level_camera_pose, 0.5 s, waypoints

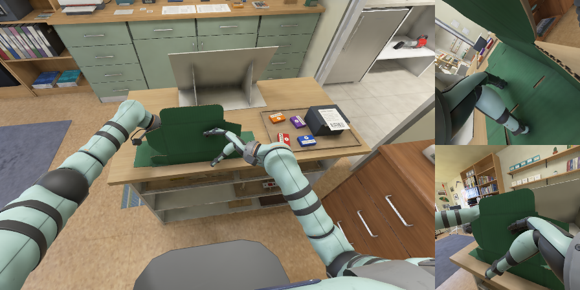R -20 446 329, -87 48 -8, -21 -23 95, 81, tips 13 -11 103, 18 90 104, 4 88 105. L -168 579 452, 1 100 10, -99 2 -13, 81, tips 13 11 102, 18 -89 104, 3 -90 105. Base. Head -8 50. Camera 1452, 1 79 61, 100 -1 0
R495612332413548492479477595081t500500500i500500500m500500500 L458645363501600510401502487081t500500500i500500500m500500500 B500500500 E500500

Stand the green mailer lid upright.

R496612331413548491478477595081i500499501m500503500 L458647363501600509401502487073t503495501m501505501 B501500500 E505497
